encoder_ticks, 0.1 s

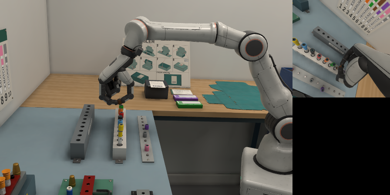R joints -16 25 66 -20 79 -30, 683 209 112, -24 -11 -96, 89 37 -26, 2, tips 25 49 154, 26 81 156, 9 64 89, -14 61 80, -31 60 73. Torso joints 337. Camera 268 1184 514, 29 -90 -33, -95 -32 6
1864,2333,2801,1819,2950,1710,2,25,49,154,26,81,156,9,64,89,-14,61,80,-31,60,73,337

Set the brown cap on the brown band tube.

1863,2344,2790,1812,2962,1708,0,25,55,152,27,74,153,9,63,89,-14,62,79,-31,60,73,337
